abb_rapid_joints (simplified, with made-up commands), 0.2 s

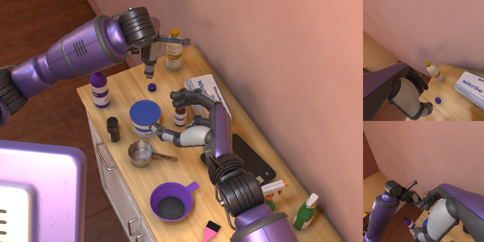R joints 73 14 -72 98 -121 29 -90, 680 316 288, -34 89 -31, 93 36 0, 84, tips 26 27 217, 42 137 219, 11 137 219, -17 70 115, -37 69 104. L joints 56 46 -31 99 26 -113 69, 821 611 144, -2 -1 -100, -58 -81 2, 49, tips 27 -41 218, 41 -116 219, 11 -117 219, -17 -70 115, -37 -68 104. Torso joints 398. Camera 183 -345 1388, 37 46 -81, 79 -61 2
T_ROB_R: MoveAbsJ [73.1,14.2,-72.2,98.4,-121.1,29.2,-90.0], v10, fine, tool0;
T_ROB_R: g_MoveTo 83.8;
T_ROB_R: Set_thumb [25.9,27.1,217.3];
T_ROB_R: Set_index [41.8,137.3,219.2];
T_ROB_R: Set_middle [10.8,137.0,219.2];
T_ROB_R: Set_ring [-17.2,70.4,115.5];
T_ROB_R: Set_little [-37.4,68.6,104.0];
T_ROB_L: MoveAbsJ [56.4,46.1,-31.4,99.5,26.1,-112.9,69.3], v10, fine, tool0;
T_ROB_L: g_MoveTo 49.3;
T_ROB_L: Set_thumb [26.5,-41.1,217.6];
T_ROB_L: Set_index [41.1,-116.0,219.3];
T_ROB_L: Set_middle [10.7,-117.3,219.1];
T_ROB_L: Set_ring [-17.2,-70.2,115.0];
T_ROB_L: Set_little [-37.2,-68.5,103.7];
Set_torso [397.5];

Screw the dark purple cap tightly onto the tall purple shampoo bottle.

T_ROB_R: MoveAbsJ [69.9,13.5,-70.8,98.0,-124.7,27.6,-88.0], v80, fine, tool0;
T_ROB_R: g_MoveTo 84.6;
T_ROB_R: Set_thumb [26.0,26.4,217.4];
T_ROB_R: Set_index [42.0,137.5,219.0];
T_ROB_R: Set_middle [10.8,137.4,219.3];
T_ROB_R: Set_little [-37.0,68.7,104.3];
T_ROB_L: MoveAbsJ [53.8,46.4,-32.5,100.1,24.6,-110.1,71.7], v150, fine, tool0;
T_ROB_L: g_MoveTo 41.2;
T_ROB_L: Set_thumb [26.5,-48.1,216.6];
T_ROB_L: Set_index [41.1,-114.0,218.3];
T_ROB_L: Set_middle [10.7,-114.3,218.1];
T_ROB_L: Set_ring [-17.2,-70.2,114.0];
T_ROB_L: Set_little [-37.2,-68.5,102.7];
Set_torso [398.6];
